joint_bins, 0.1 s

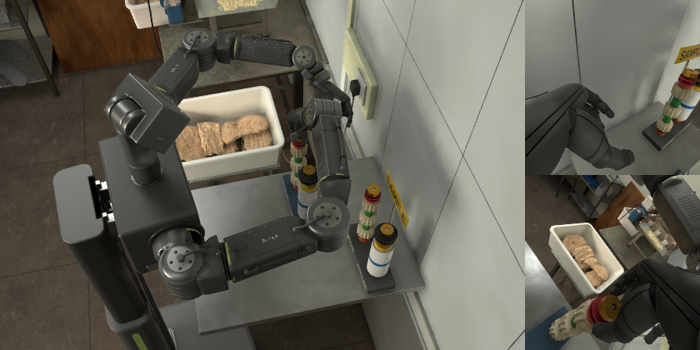R joints 92 7 -86 81 108 -61 -29, 456 151 263, 0 0 -100, -18 98 0, 27, tips 12 12 104, 13 66 105, 5 37 62, -8 33 56, -18 32 50. L joints 84 54 -88 83 130 -47 2, 579 170 247, -28 -64 -71, -92 40 0, 32, tips 12 -9 104, 12 -70 105, 6 -37 62, -9 -34 55, -18 -33 49. Torso joints 803. Base. Camera 91 -784 1476, 16 57 -81, 95 -32 -4

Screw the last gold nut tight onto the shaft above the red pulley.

127 126 129 119 130 125 121 85 128 128 128 128 128 128 128 128 128 128 128 128 128 128 128 128 128 128 128 128 128 128 100 128 128 128 128 128 128 128 128 128 128 128 128 128 128 128 128 128 128 128
